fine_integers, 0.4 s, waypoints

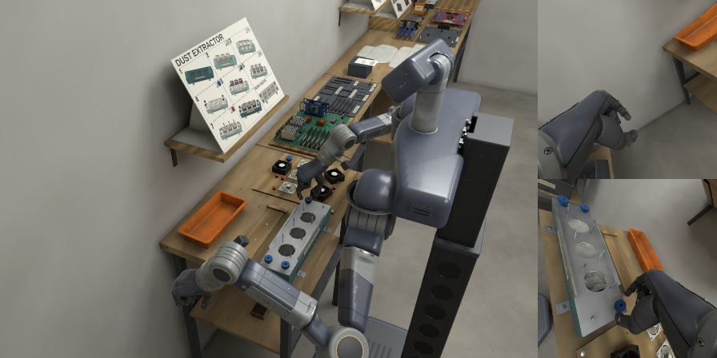R 366 -129 82, 1 0 -100, 75 66 1, 22, tips 18 21 124, 15 72 125, 7 44 65, -10 42 58, -22 42 52. L 418 465 153, -1 0 -100, -100 1 1, 11, tips 15 -29 125, 15 -65 126, 7 -44 74, -10 -40 66, -21 -39 60. Base. Camera -68 1030 1064, 36 -72 -59, -90 -45 -1
36639,-12927,8152,12851,28555,85,2191,1757,2128,12368,1539,7244,12503,662,4393,6524,-991,4167,5800,-2200,4154,5213,41792,46485,15323,22108,-22294,-104,1070,1547,-2877,12458,1529,-6534,12588,660,-4361,7380,-1003,-4002,6612,-2140,-3894,5954,0,0,0

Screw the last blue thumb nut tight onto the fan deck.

39186,-16413,11570,12230,28926,39,3008,1553,1552,12415,1542,7725,12517,662,4368,7328,-992,4085,6283,-2117,3909,5837,41844,46462,15306,22105,-22295,-115,1019,1605,-2885,12442,1515,-6522,12583,654,-4383,7400,-1007,-3993,6613,-2067,-3908,5958,6,-4,0
